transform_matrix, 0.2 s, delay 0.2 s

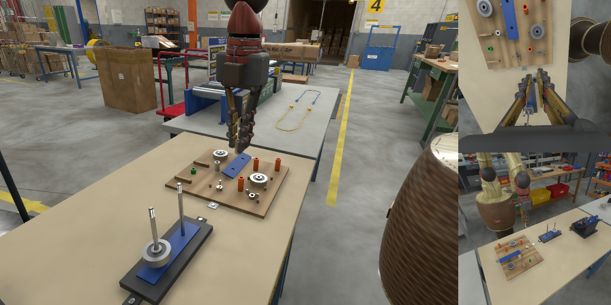R 480 248 177, 1 0 -100, -95 -30 -1, 13. Base. Camera 145 611 396, 63 -63 -45, -70 -72 3
matrix: 0.300 -0.954 0.009 0.480 -0.954 -0.300 -0.005 0.248 0.008 -0.008 -1.000 0.177; gripper: 0.013
base: 0.000 0.000 0.000

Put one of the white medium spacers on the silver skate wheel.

matrix: 0.316 -0.949 0.010 0.467 -0.949 -0.316 0.006 0.346 -0.002 -0.011 -1.000 0.203; gripper: 0.009
